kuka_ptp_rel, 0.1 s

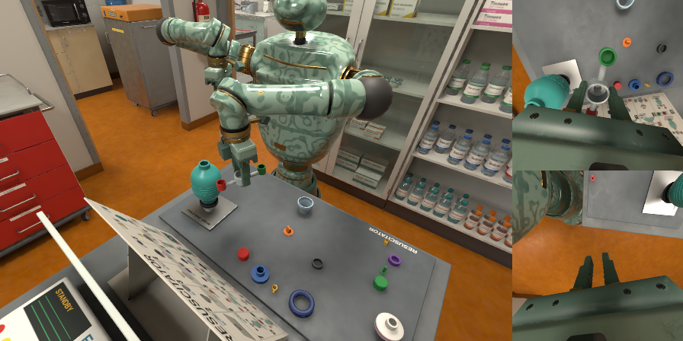R joints 125 43 -87 132 -101 113 -58, 333 -149 271, 0 0 -100, 94 34 0, 18. L joints 116 24 -102 80 145 -113 67, 542 138 211, -9 4 -100, 39 92 0, 39. Torso joints 288. Base. Camera 925 489 625, -62 -49 -61, -63 77 2

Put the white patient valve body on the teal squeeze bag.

L: PTP_REL {A1 0.00, A2 -2.20, A3 0.50, A4 -2.14, A5 1.10, A6 -2.03, A7 -2.66}
L: GRIP(36.3)
